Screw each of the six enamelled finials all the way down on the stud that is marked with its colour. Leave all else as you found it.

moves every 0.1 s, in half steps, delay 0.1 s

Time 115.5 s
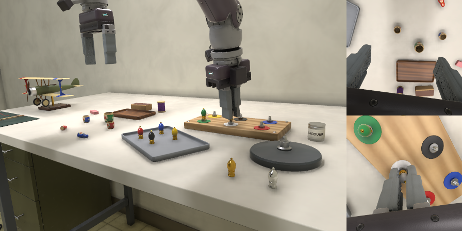C513 R534538412509599514593487535012e494450352 L451504436499600499430500571094e415406392

R500500497511610517500
R499500496506564511500
R499500496500508503512
R499500499494448492500
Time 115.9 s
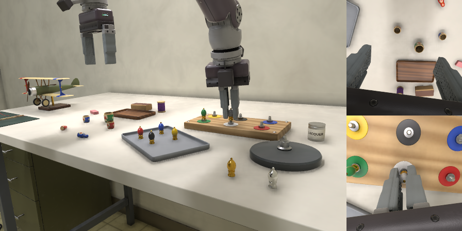C513 R534538412510598514593496464012e494450352 L451504436499600499430500571094e415406392

R499498499490404484500
R499496499489386483500
R499498496489382483500
R500498497489382483500
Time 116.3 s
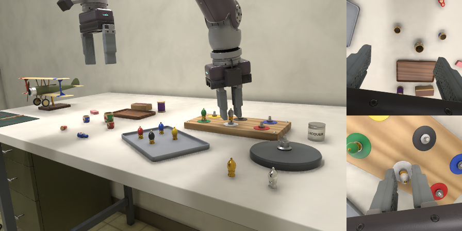C513 R534538412510599514597487522024e494450352 L451504436499600499430500571094e415406392

R500498497487382482500
R499498499489382480500
R499498499490382482500
R499496496489382483500
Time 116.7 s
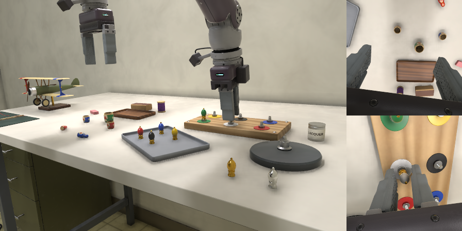C513 R534539412510598514542483589024e494450352 L451504436499600499430500571094e415406392

R500496497487382482500
R499498499487382482500
R499498499487382482500
R500498497489382480500
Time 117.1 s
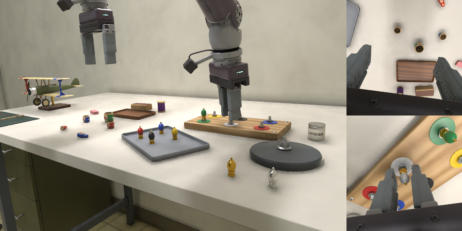C513 R534538412509599514446493584024e494450352 L451504436499600499430500571094e415406392

R500498497489382480500
R499498496487382482500
R497498497487382482500
R499498499487382482500
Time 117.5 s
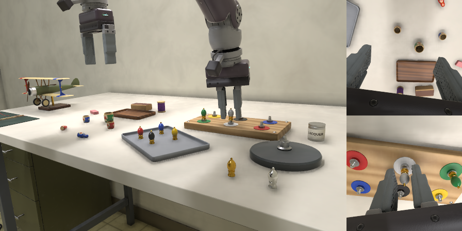C513 R534538411510598514403507521024e494450352 L451504436499600499430500571094e415406392

R499498499487382482500
R500498497487382482500
R500498497490382482500
R499498499490382482500
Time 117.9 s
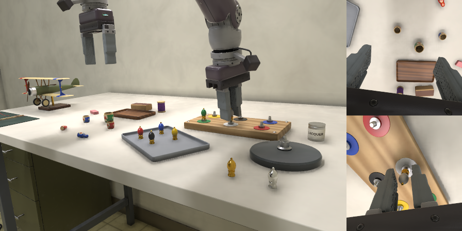C513 R534538412510599514424516438024e494451352 L451504436499600499430500571094e415406392

R499496499489382480500
R500498497487382482500
R500498497487382482500
R499498499490382482500
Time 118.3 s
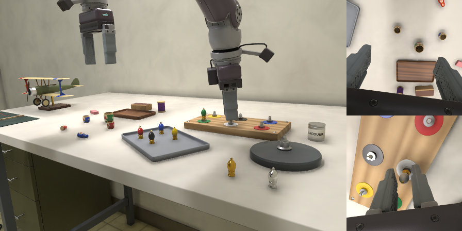C513 R534538412510599514502514401024e494451352 L451504436499600499430500571094e415406392

R499498499490390482500
R500498497494430489500
R499498496497474497500
hold
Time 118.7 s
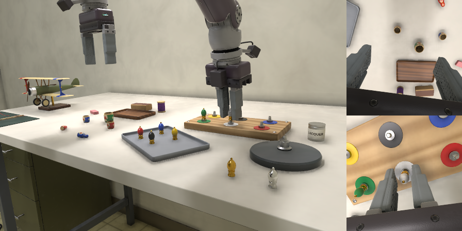C513 R534538412510598515570504428024e494450351 L451504436499600499430500571094e415406392

R499498499
hold
R499498499500502500476
R500498497500506500500
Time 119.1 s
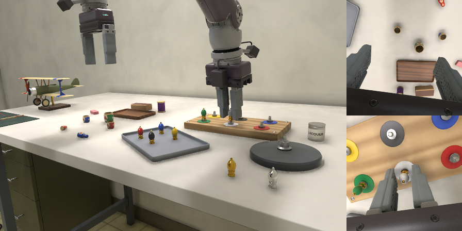C513 R534538412509599514571504430024e494451351 L451504436499600499430500571094e415406392

R499498499503518503500
R499498499507556507500
R499498499511596514500
R500498497513614518500
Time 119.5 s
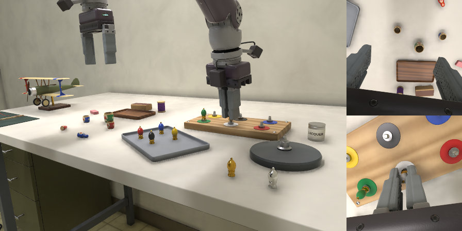C513 R534539412510598514547508412012e493450352 L451504436499600499430500571094e415406392

R500498497513618518500
R500498497513618518500
R499498499514618520500
R499498499516618518500
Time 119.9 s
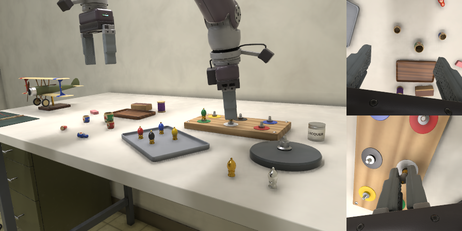C513 R534539412510599513471515405013e493451352 L451504436499600499430500571094e415406392

R499498499516618518500
R499498499514618517500
R499498499514618517500
R499498499514618517500
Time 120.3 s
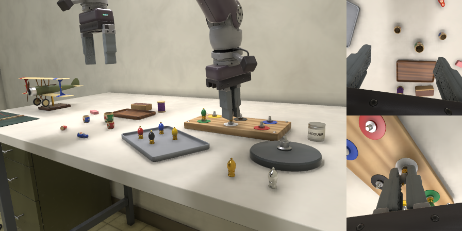C513 R534538412509599514404513475012e494451351 L451504436499600499430500571094e415406392

R499498499513620518500
R499498499511618520500
R499498499511618520500
R499498499514618520500
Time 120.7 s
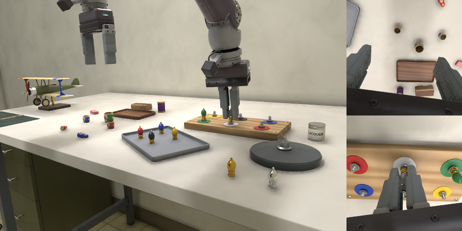C513 R534539412510599514414502551012e493451352 L451504436499600499430500571094e415406392

R499498499516618518500
R499498499513618518500
R499498499513618518500
R499498499514618520500
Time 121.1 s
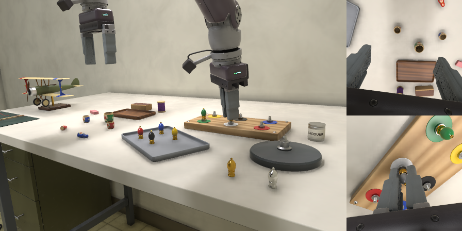C513 R534539412510599513496487599012e493451352 L451504436499600499430500571094e415406392

R499498499516618518500
R499498499516618518500
R499498499514618517500
R499498499514618517500
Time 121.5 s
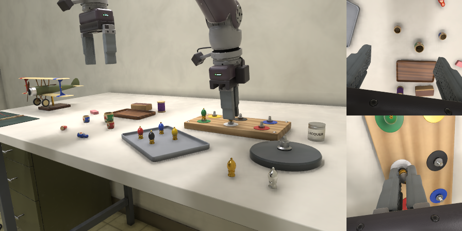C513 R534539412509599513575485564013e494452352 L451504436499600499430500571094e415406392

R499498499514620517500
R499498499514620517500
R499498499511610517500
R500498497507564510500
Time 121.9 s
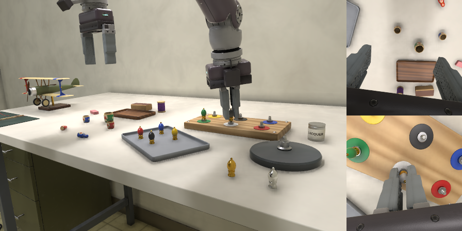C513 R534538412510598514599492491012e494451351 L451504436499600499430500571094e415406392

R499500496501508501512
R497500497494448492500
R499498499490404484500
R500498497489384483500
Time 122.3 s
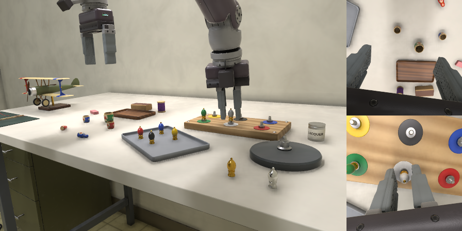C513 R534539412510598514598493479024e493451351 L451504436499600499430500571094e415406392

R500498497489382483500
R500498497487382482500
R499496499489382480500
R499498499489382483500
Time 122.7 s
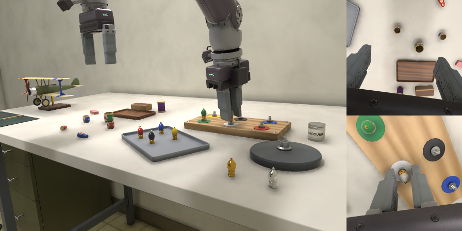C513 R534539412510599514569483570024e493451351 L451504436499600499430500571094e415406392

R497498497487382482500
R499498496487382482500
R500496497487382482500
R500498497489382483500
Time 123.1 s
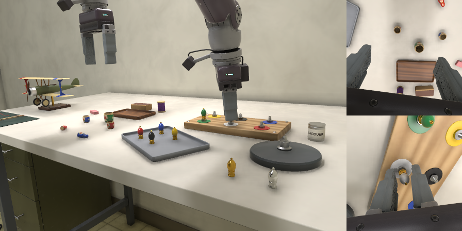C513 R534539412510599514487487598024e493451351 L451504436499600499430500571094e415406392

R499498499489382483500
R499498499489382480500
R499498499489382480500
R500498497487382482500
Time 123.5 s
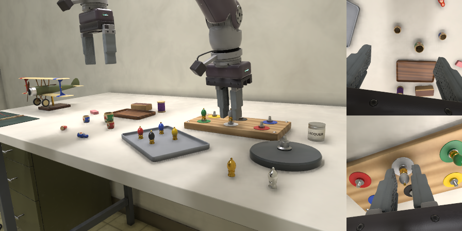C513 R534539412510599514421499562024e493451351 L451504436499600499430500571094e415406392

R499498496487382482500
R500498497487382482500
R499498499489382480500
R499498499490382482500
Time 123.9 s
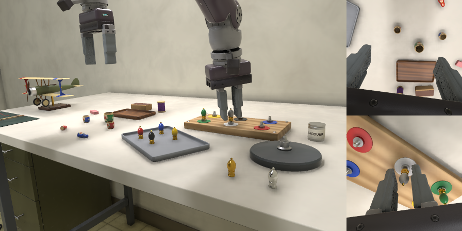C513 R534539412510599514407514467024e493451351 L451504436499600499430500571094e415406392

R499498499487382482500
R500498497487382482500
R500498497489382480500
R499498496490382482500
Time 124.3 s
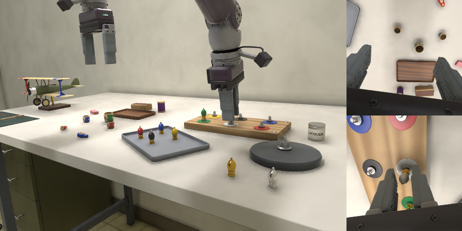C513 R534539412510599514459517411024e493451351 L451504436499600499430500571094e415406392

R497498497487382482500
R499498499487382482500
R499498499489390483500
R500498497494430489500
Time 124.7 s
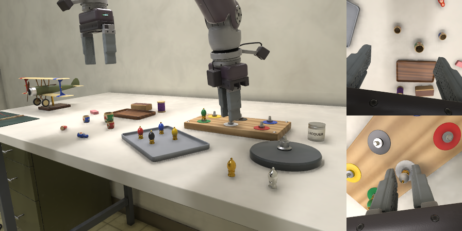C513 R534539412510599514554507416024e493451351 L451504436499600499430500571094e415406392

R500496497499474496500
hold
hold
R499500499501506501476
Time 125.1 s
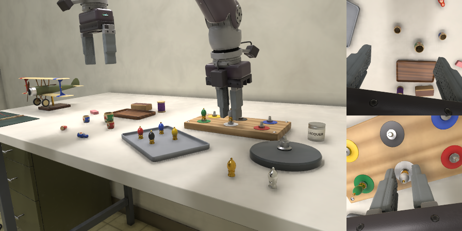C513 R534538412510598514571503429024e493451351 L451504436499600499430500571094e415406392

R499500499503518503500
R500498497506556508500
R499498499510596516500
R499498499513614518500
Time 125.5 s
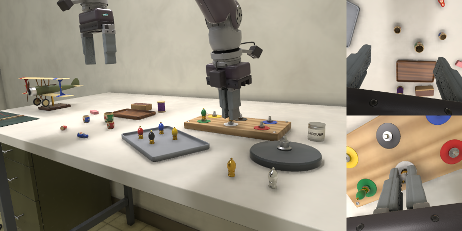C513 R534539412510598514555507417012e493451351 L451504436499600499430500571094e415406392

R499498499513618518500
R500498497513620518500
R499498499514618520500
R499498499516618518500
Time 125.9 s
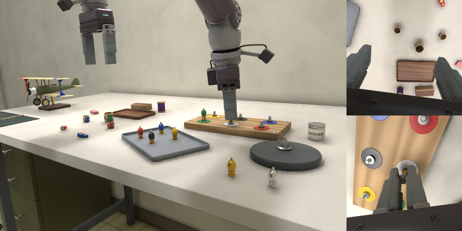C513 R534539412510599513471516406013e493452352 L451504436499600499430500571094e415406392

R499498499514618517500
R499498499514618517500
R499498499514618517500
R499498499514618517500
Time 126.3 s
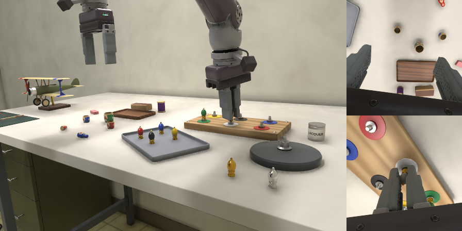C513 R534539412510599514408514465013e493452351 L451504436499600499430500571094e415406392

R499498499513618518500
R499498499511618520500
R499500499513618521500
R499500499514620520500
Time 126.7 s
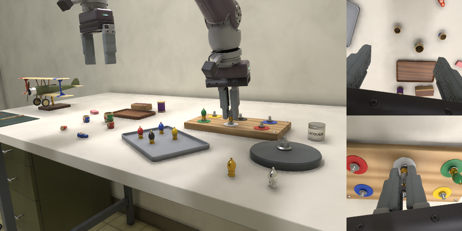C513 R534539412510599513414502550012e493452352 L451504436499600499430500571094e415406392

R499498499513620518500
R499498499513618518500
R499498499513618518500
R499498499516618518500
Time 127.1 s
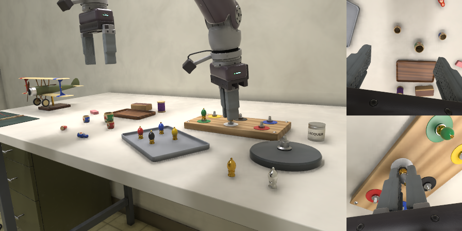C513 R534539412510599513485488598012e493452352 L451504436499600499430500571094e415406392

R499498499516618518500
R499498499516618518500
R499498499516618518500
R499498499514618517500
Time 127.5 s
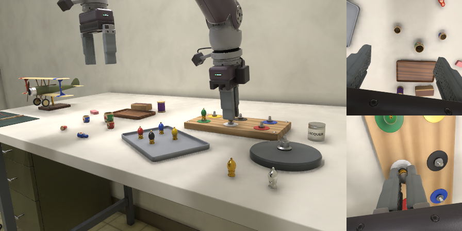C513 R534539412509599513576485564013e494452351 L451504436499600499430500571094e415406392

R499498499514618517500
R499498499513620516500
R499500499511610517500
R499500499507564510500
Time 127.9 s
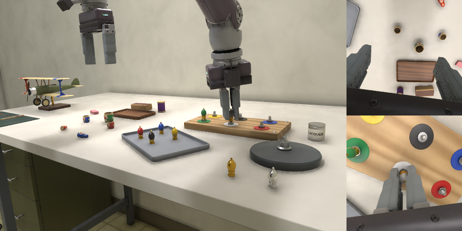C513 R534539412510598514599491491012e493451351 L451504436499600499430500571094e415406392

R497500497501508501512
R497498497496448493500
R500498497491404486500
R500498497489386483500
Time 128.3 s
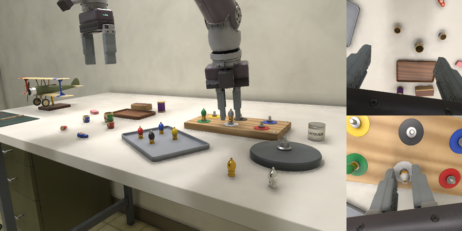C513 R534539412510598515599492489024e493451351 L451504436499600499430500571094e415406392

R500498497487382482500
R499498499487382482500
R499498499489382483500
R499498499489382483500
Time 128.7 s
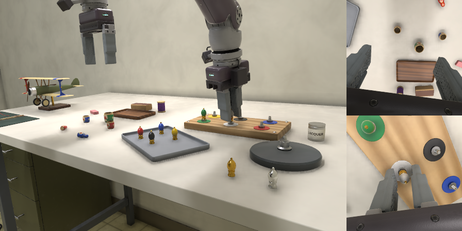C513 R534539412510599514570483570024e494452351 L451504436499600499430500571094e415406392

R500496497489382480500
R500496497489382480500
R499498496487382482500
R499500496487382482500
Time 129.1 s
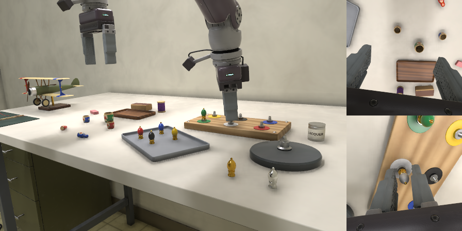C513 R534539412510598514499486599024e493451351 L451504436499600499430500571094e415406392

R499498499487382482500
R499498499487382482500
R499498499487382482500
R500498497489382483500
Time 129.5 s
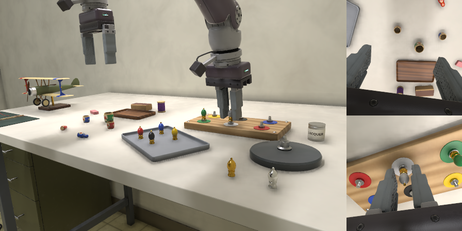C513 R534539412510599514421499562024e493452351 L451504436499600499430500571094e415406392

R500498497489382483500
R500498497489382480500
R499496499489380480500
R497496497487380482500
